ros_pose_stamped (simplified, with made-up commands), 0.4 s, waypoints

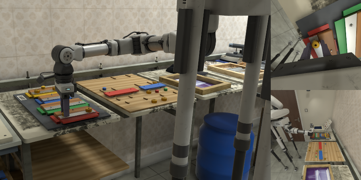R 576 334 51, 0 0 -100, 99 -15 0, 33. Base. Camera -467 753 478, 78 -56 -29, -58 -82 3
pose: {position: {x: 0.5761, y: 0.3338, z: 0.0510}, orientation: {x: -0.760, y: -0.650, z: -0.002, w: 0.000}}
gripper: {position: 0.0329}
base: {forward: 0.0000, left: 0.0000, turn_left: 0.000}

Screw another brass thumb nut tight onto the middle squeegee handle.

pose: {position: {x: 0.5760, y: 0.3339, z: 0.0507}, orientation: {x: -0.388, y: -0.922, z: 0.002, w: -0.001}}
